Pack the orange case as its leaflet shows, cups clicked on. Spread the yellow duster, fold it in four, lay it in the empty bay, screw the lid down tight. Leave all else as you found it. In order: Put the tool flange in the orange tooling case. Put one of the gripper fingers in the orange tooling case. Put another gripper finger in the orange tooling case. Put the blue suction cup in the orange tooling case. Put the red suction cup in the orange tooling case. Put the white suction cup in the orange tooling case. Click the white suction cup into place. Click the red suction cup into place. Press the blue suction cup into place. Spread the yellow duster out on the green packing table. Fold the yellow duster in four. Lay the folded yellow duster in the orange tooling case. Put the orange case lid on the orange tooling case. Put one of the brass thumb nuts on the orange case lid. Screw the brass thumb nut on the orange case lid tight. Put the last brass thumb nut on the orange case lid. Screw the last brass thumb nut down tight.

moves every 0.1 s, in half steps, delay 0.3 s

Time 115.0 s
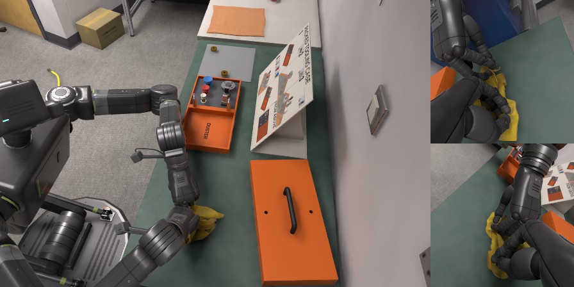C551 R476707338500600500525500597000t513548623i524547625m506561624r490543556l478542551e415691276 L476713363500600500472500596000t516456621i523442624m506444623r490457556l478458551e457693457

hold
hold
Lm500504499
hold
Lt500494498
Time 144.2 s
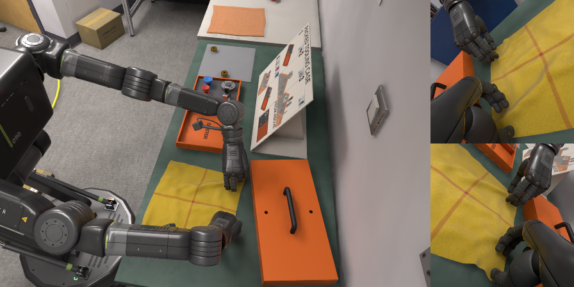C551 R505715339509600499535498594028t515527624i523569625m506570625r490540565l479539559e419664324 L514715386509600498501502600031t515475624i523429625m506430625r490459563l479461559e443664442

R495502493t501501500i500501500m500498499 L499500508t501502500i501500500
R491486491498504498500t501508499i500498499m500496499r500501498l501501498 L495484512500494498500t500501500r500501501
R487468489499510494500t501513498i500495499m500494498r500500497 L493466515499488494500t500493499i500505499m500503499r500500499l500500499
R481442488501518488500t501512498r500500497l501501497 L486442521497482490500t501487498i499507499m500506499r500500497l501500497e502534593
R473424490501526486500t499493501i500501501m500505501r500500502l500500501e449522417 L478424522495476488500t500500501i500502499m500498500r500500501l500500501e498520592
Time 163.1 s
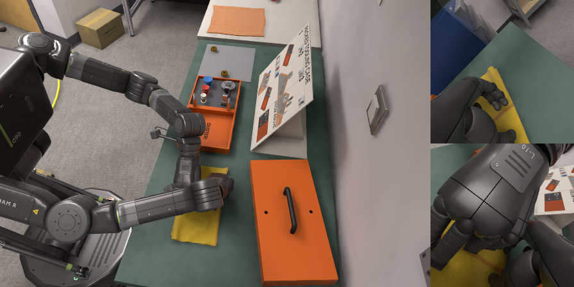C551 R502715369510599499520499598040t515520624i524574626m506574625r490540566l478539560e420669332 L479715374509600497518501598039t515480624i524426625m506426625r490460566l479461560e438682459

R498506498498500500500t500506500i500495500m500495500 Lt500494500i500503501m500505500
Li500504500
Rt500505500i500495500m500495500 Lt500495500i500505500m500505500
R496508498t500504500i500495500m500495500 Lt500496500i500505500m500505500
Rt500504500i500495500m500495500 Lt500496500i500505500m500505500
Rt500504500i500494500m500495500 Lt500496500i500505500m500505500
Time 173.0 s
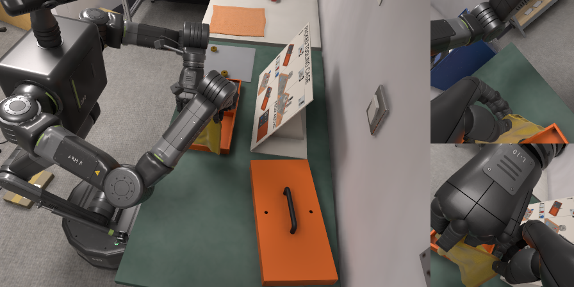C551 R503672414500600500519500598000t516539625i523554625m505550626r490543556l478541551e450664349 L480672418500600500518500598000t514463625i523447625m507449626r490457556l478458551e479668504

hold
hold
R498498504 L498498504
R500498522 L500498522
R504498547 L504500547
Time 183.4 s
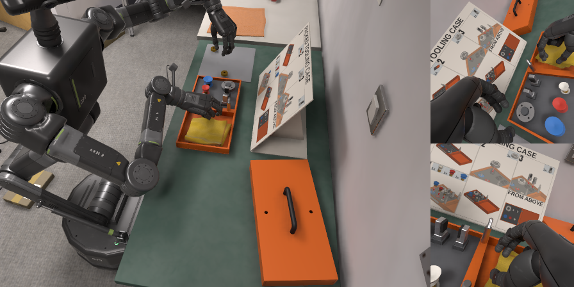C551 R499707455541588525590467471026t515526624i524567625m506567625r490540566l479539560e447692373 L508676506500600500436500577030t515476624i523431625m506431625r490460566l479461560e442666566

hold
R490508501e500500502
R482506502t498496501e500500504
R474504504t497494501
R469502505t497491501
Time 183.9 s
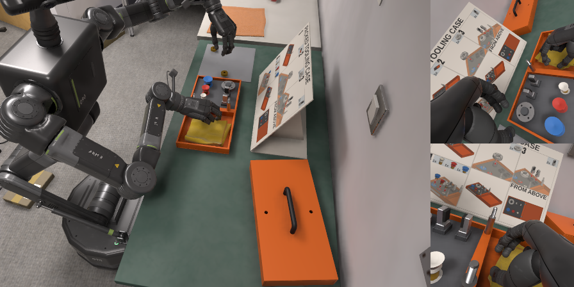C551 R499713455541588525590467471021t517531623i524567625m506567625r490540566l479539560e444695373 L508676506500600500436500577030t515476624i523431625m506431625r490460566l479461560e442666566

R469502505t497490502
R469502505t496489502
R472504504t496489502
R476504504t496489502
R484506501t496488502
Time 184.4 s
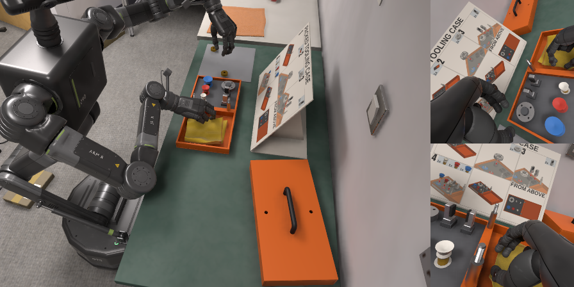C551 R493712456541588525590466471022t516530623i524567625m506567625r490540566l479539560e443697374 L508676506500600500436500577030t515476624i523431625m506431625r490460566l479461560e442666566

R492506499t496488502
Rt496487502
Rt496486502
hold
R498500498t496485501
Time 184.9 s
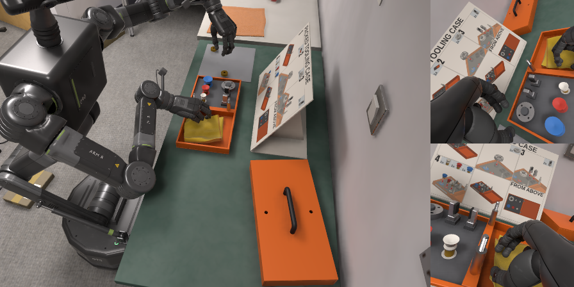C551 R490712457541588525590466471023t516530624i524567625m506567625r490540566l479539560e443698375 L508676506500600500436500577030t515476624i523431625m506431625r490460566l479461560e442666566

R500488498t495485501
R503470494t495485501e514482499
R505450488498498500500e520472498
R506436476496494504500t501503500e523464486
R503432462489486511500t503510499
R500434450485480515500t504511499
R497432442482476519500
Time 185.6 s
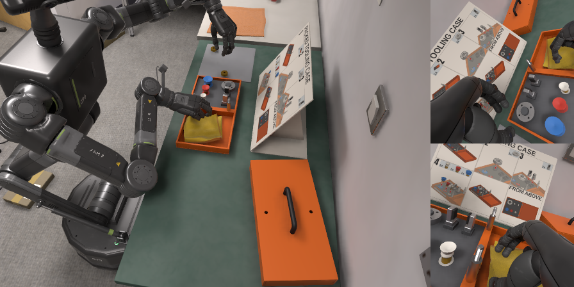C551 R491706456540588525590467472038t511514625i524567625m506567625r490540566l479539560e446693374 L508676506500600500436500577030t515476624i523431625m506431625r490460566l479461560e442667566

R496438435482474519500
R496446429482474519500e503446438
R497456423482474519500t500501500
R495462415480474518500
R496470411480474518500
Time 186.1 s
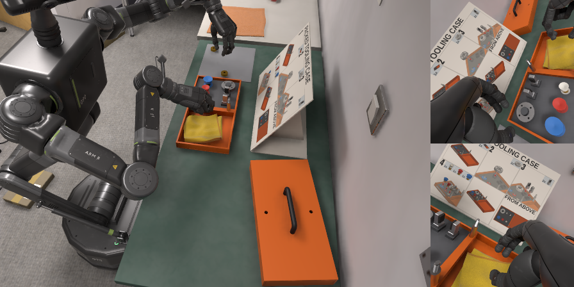C551 R490692444525595519597476491027t515525624i524567625m506567625r490540566l479539560e449684364 L508676506500600500436500577030t515476624i523431625m506431625r490460566l479461560e442667566

R496472409480474518500
R497476419484476517500
R498480436487480513500
R498486458491488509500
R498492480
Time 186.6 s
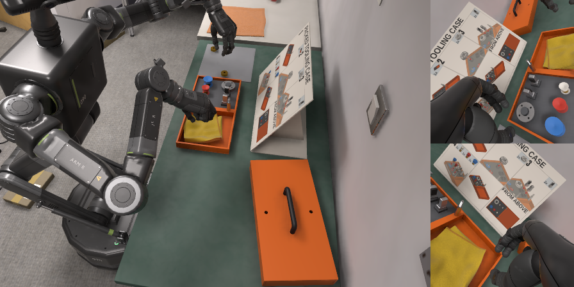C551 R489683423507600506598492516026t515526624i524567625m506567625r490540566l479539560e445673347 L508676506500600500436500577030t515476624i523431625m506431625r490460566l479461560e442666566

hold
R498500498500500500500
hold
Ri500501500
Rt515505500i501511501m500505502r500500501
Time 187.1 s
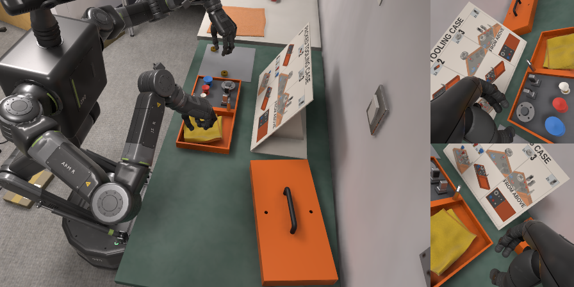C551 R489681413500600500597500525026t515526624i524567625m506567625r490540566l479539560e443670341 L508676506500600500436500577030t515476624i523431625m506431625r490460566l479461560e442666566

Rt539523493i502536498m500522505r500500517l500500504
Rt549542478i503559485m500555498r496527548l496508530
Rt535556462i501557475m498567484r493579546l487542544
Rt502558456i500536477m498557474r493597515l479576523
Rt490538470i500517485m498530480r496575483l485573495
Rt493514488i500505495m499513489r500524487l494536487
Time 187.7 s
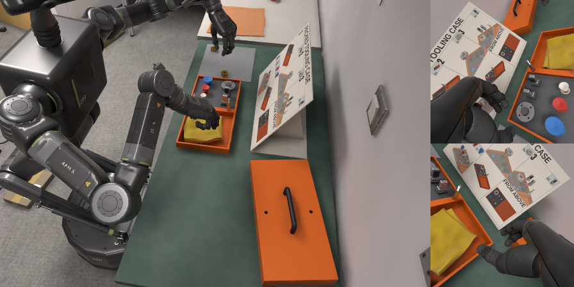C551 R489681413500600500597500525042t568565604i527625613m506621625r486568616l475548592e443670341 L508676506500600500436500577030t515476624i523431625m506431625r490460566l479461560e442666566

Rt498502499i499493506m500501499r501505496l499511491
Rt502498501i498471514m500481512r501490507l500500499
Rt502497503i497453509m500454515r502470511l504486507
Rt500497503i498455499m500445504r503451505l507466508
Rt502497502i499470492m501457494r503454495l507460500
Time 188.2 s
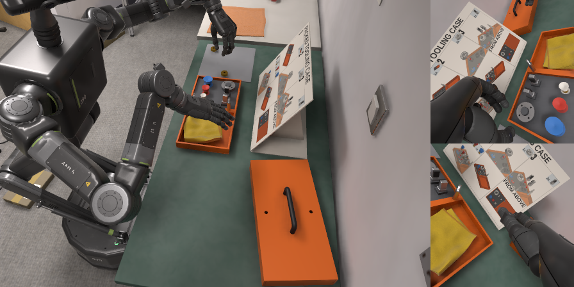C551 R489681413500600500597500525022t562600576i525629608m504645609r483636606l459618590e443670341 L508676506500600500436500577030t515476624i523431625m506431625r490460566l479461560e442666566

Rr502474492l505470493
Rt502498501m500492497l503484494
Rm500497499r500497498
R500498496i500494495m500493495r500492494l501494496 L498498502t500504500i500496500m500496500
R513498485503500494500m500493495l500495496 L502500518500502500500t500508500i500492500m500492500
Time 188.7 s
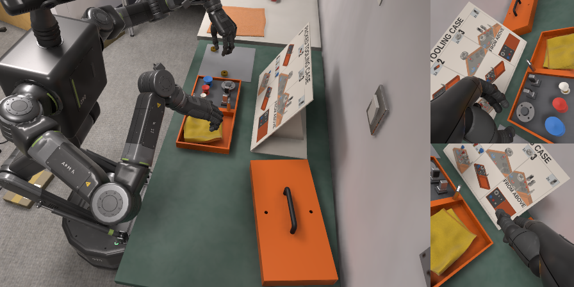C551 R489681413500600500597500525000t564597579i523581605m505585612r487580607l468571591e443670341 L508676506500600500436500577030t515476624i523431625m506431625r490460566l479461560e442666566

R531498471505502490500t499500500i499495496m500494496r500494496l500496497 L510504541500504500500
R554498453505504484500t500499500i500501502m500501502r500501502l500500502 L520510570500508500500
R572498438508504479500r500503503 L526514589500508500500
R580498431510504475500 L527516599500508500500
R581498429510504475500i500501501e463512467 L526514595502508500500
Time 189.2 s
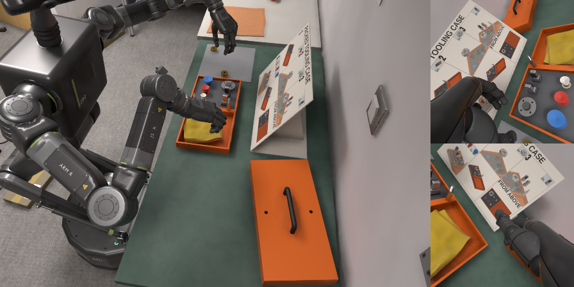C551 R495681408505600502597494524000t563596579i523575601m505578607r487572602l469565588e440671337 L511677514500600500438500579045t515483624i523423625m506423625r490460566l479461560e439666568

R581498429510504475500 L520510572502508498500
R581498427510504475500 L512504545
R579500429510504475500 L504500520
R581498429510506475500 L499498506
R581498429510506475500
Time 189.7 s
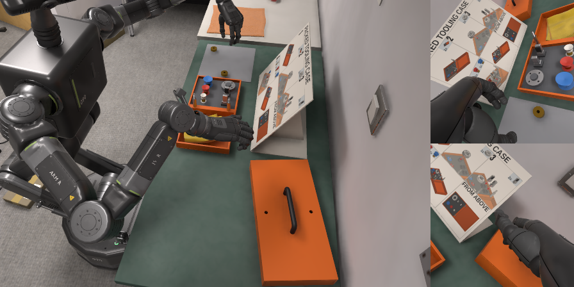C551 R514681394524597509595475520000t564595579i523577603m505580609r487575604l469566590e432673331 L517681533500600499443500582046t515484624i523423625m506423625r490460566l479461560e437665569

R580500431508504475500
R578510433508504477500
R576518436508504481500
R576534440
R571546446
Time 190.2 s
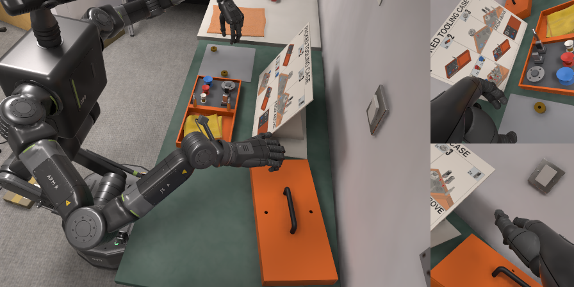C551 R538681375544588516587453514000t564595579i523577604m505580609r487575604l469566590e429678330 L517681535500600500443500582046t515484624i523423625m506423625r490460566l479461560e437664569

R556546457500500498500e526492522
R541534467
R522518482
hold
hold
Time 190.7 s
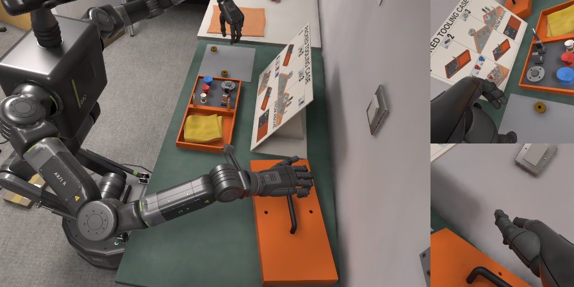C551 R553690363549586517585449512000t564595579i523577604m505580609r487575604l469566590e434678334 L517681535500600500443500582046t515484624i523423625m506423625r490460566l479461560e437664569

hold
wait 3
R498498502
hold
hold
hold
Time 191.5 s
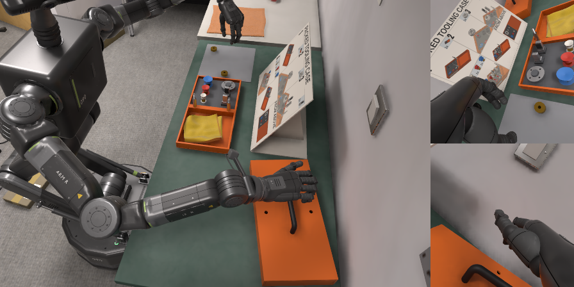C551 R555692362549586517585449512000t564595579i523577604m505580609r487575604l469566590e435677336 L517681535500600500443500582046t515484624i523423625m506423625r490460566l479461560e437664569

R498512498
R498530498
R498552498
R498564498
R498564498
R498554498i499493496m500492496r500492496l501494496
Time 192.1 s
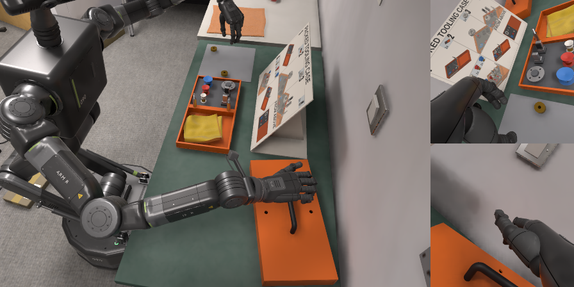C551 R555694362549585517585449512000t564595579i523577604m505580609r487575604l469566590e435678336 L517681535500600500443500582046t515484624i523423625m506423625r490460566l479461560e437664569

R498538500i499488492m500487491r501487492l501491493
R496526500i500488492m500487491r501488491l501491492
R498512500i500497498m500497498r500497498l500498498
R498506498t499501500i500498498m500497498r500498498l500498498
Rt498502500i500498498m500497498r500498498
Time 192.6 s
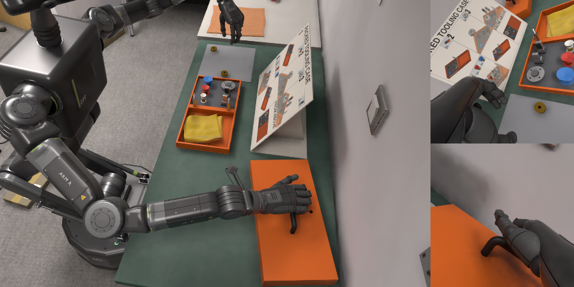C551 R555709362549586517585449512000t564595579i522568598m505570603r488565598l470558585e434684339 L517681535500600500443500582046t515484624i523423625m506423625r490460566l479461560e437664569

Rt496502500m500497497
Rt494503499i500497498m500497497r500497497l500498498
Rt502499500i500499499m500499499r500498499
Rt504498501r500499499
R498500500
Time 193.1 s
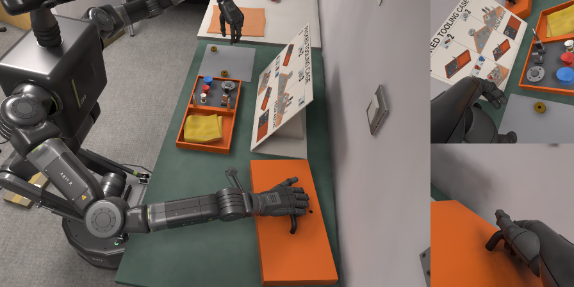C551 R555711362549585517585449512000t561597579i523563594m505565599r488561594l470555581e434685340 L517681535500600500443500582046t515484624i523423625m506423625r490460566l479461560e437664569

hold
R496500500
R496500498
R496502498
hold
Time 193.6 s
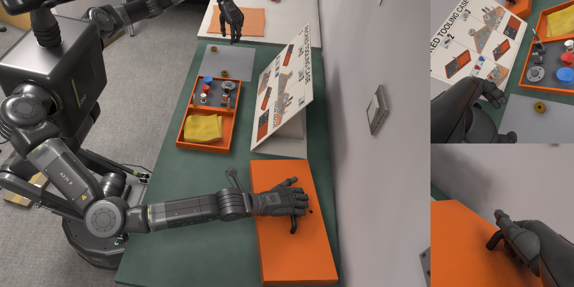C551 R555711362549586517585449512000t564596580i523562593m505564598r488559593l470554580e434685340 L517681535500600500443500582046t515484624i523423625m506423625r490460566l479461560e437664569

hold
Ri500496494m500495494r500496494l501497495
Ri500493490m500493489r500493489l501495491
R496498498i500494490m500493489r500494489l500495491
Ri500494490m500494488r500494489l500496491
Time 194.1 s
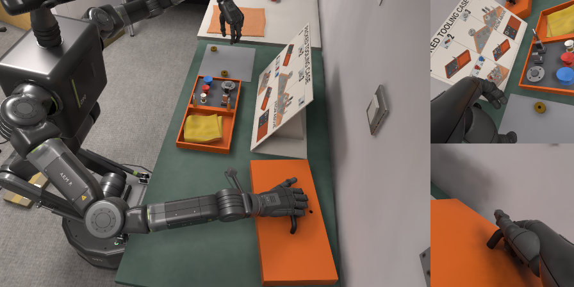C551 R555712362549586517585449512000t564596580i523561591m505562597r488558591l470553579e434685340 L517681535500600500443500582046t515484624i523423625m506423625r490460566l479461560e437664569

Ri500495492m500494491r500495491l500497493
R498498500i500500499m500500499r500500499l500500499
Rt498501499i500500499m500500499r500500499l500500499
Rt496502499i500500499m500500498r500500499
Rt495502499m500499498r500499498l500500499
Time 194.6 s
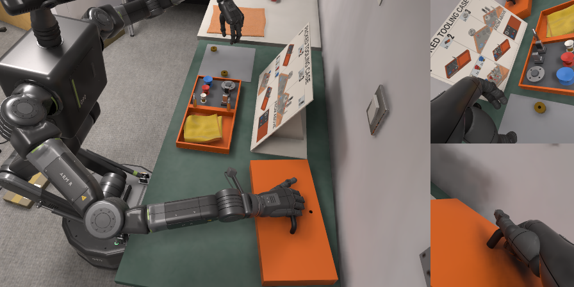C551 R555712362549586517585449512000t564596580i522552577m505553581r488549575l471547566e434685339 L517681535500600500443500582046t515484624i523423625m506423625r490460566l479461560e437664569

Rt494503499m500499498
Rt495502499i500499498m500499498r500500499l500500499
Rt496502499
hold
R496498498t498501500i500500499m500500499r500500499
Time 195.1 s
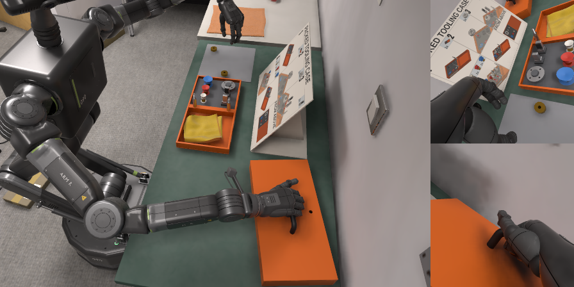C551 R555712362549586517585449512000t558599579i522552576m505553579r488549575l471547566e434685340 L517681535500600500443500582046t515484624i523423625m506423625r490460566l479461560e437664569

hold
Ri500500499m500500499
Rr500500499
R496498500m500500499
Ri500500499
R496498498
R496498498m500500499
hold
R494496497
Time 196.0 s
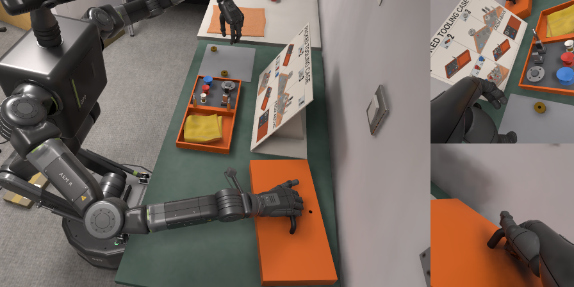C551 R555712362549586517585449512000t555600578i522552573m505552575r488549572l471547566e433685339 L517681535500600500443500582046t515484624i523423625m506423625r490460566l479461560e437664569

hold
hold
R496496500
hold
Rt501499500
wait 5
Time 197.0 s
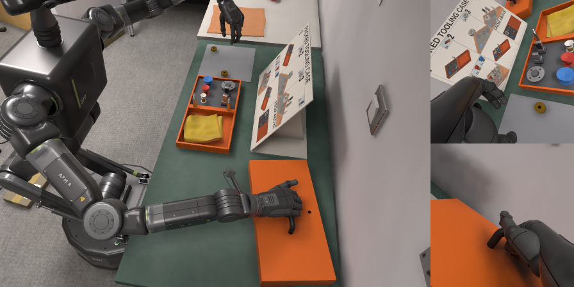C551 R554712362549586517585449512000t556599578i522552573m505552575r488549572l471547566e433685339 L517681535500600500443500582046t515484624i523423625m506423625r490460566l479461560e437664569

R498494498
hold
Rt501500500
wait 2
R496484500
R496472500 L498498500
R496454500
R492442499
R478428502 L496496500
R464422503e483480468
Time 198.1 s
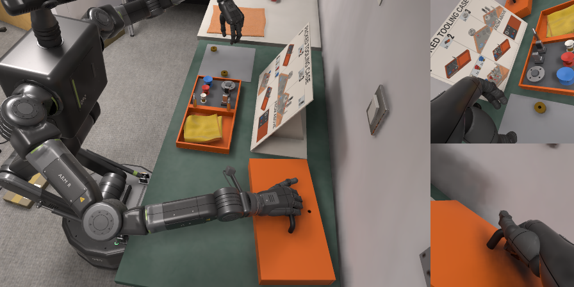C551 R554708362549585517585449511000t557599578i522552573m505552575r488549572l471547566e433684338 L517681535500600500443500582046t515484624i523423625m506423625r490460566l479461560e437664569

R451418508e475480464
R443420509498502500500e471482463
R431432512e463490465
R418450515e455496464
R406470520500502502500e443504463
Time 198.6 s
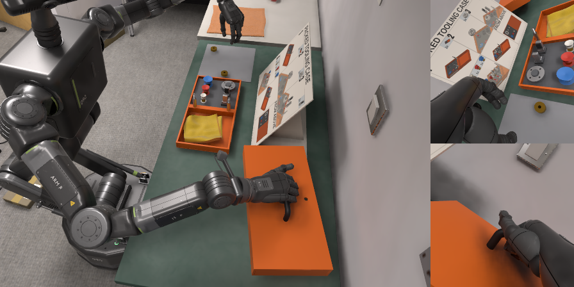C551 R547693363549585517585448511000t557599578i522552573m505552575r488549572l471547566e429681332 L517681535500600500443500582046t515484624i523423625m506423625r490460566l479461560e437664569

R400482523e437506464
R395490525500502502500e435504466
R395490525e435500468
R393492525e435496468
R395490525500502502500e438492472
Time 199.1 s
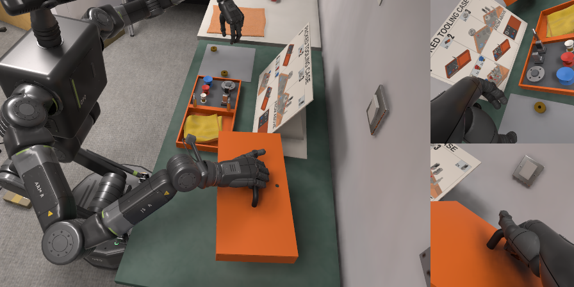C551 R523683368550585516585448509000t557599578i522552573m505552575r488549572l471547566e413681321 L517681535500600500443500582046t515484624i523423625m506423625r490460566l479461560e437664569

R399490529e444492477
R410490538498502502500e461496485
R435494559498504502500e503516508
R463496581e547538534
R483498599500506502500e581552557
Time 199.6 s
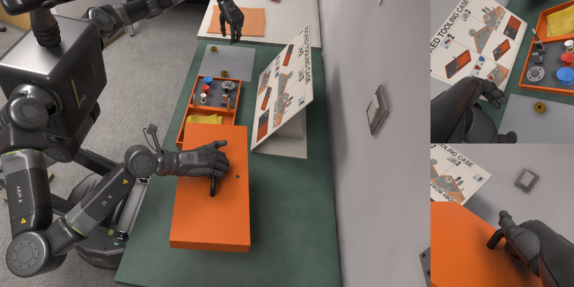C551 R501682374550585515585448508000t557599578i522552573m505552575r488549572l471547566e400681316 L517681535500600500443500582046t515484624i523423625m506423625r490460566l479461560e437664569

R491498608500506502500e598552573
R492496610498506502500e603546583
R491496608498506500500e598538593
R491494608498506500500e592530600 L496496500
R491494606500506500500e583522604
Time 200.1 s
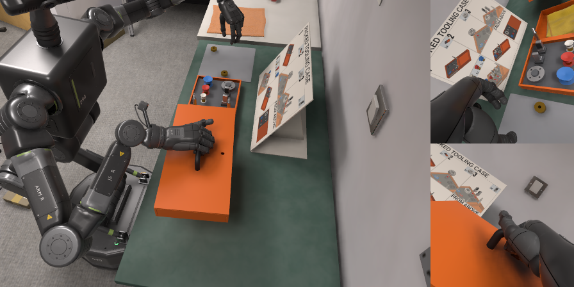C551 R493682399550585513586449503000t557599578i522552573m505552575r488549572l471547566e416692329 L517681535500600500443500582046t515484624i523423625m506423625r490460566l479461560e437664569

R495496604498506502500e577514607
R499498602e567508604
R507498599498504500500e557502601
R512498595e548498595
R516498594500502500500e540494590
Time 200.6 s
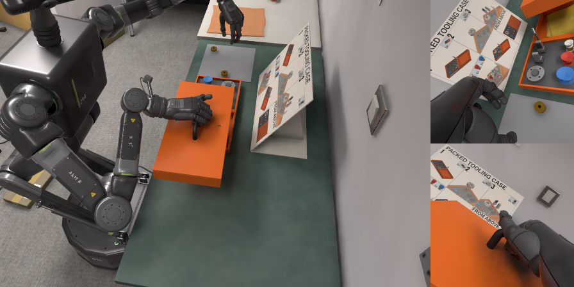C551 R493682425551586510586449499000t557599578i522552573m505552575r488549572l471547566e435697355 L517681535500600500443500582046t515484624i523423625m506423625r490460566l479461560e437664569

R516498592e534490589
R518498592500502500500e528488589
R516500592e533472579
R516498594e542444566
R516500590500502500500e547426556
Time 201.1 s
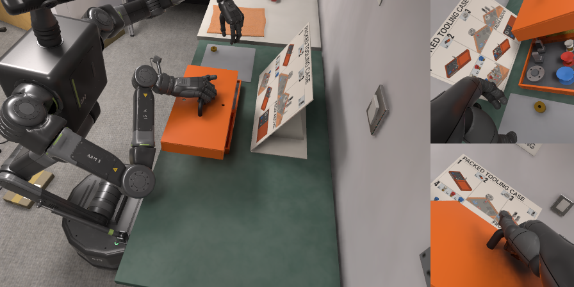C551 R497683449551585509586449497000t557599578i522552573m505552575r488549572l471547566e445696378 L517681535500600500443500582046t515484624i523423625m506423625r490460566l479461560e437664569

R513506575e540428548
R509520559e529442535
R505536531e517464514
R501546510e508480499
R498544498e507484491
